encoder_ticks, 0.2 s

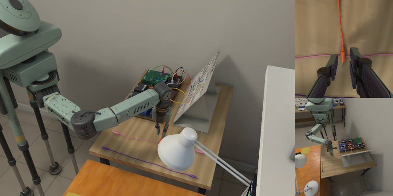R joints 21 97 -84 85 -84 97 -41, 757 214 67, 0 0 -100, 96 27 0, 21. Torso joints 581. Base. Camera 1243 -664 1059, -43 66 -61, 84 54 0
2283,3150,1097,3010,1095,3150,1583,21,581,0,0,2048

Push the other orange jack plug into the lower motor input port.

2284,3132,1079,3018,1079,3132,1585,21,581,0,0,2048
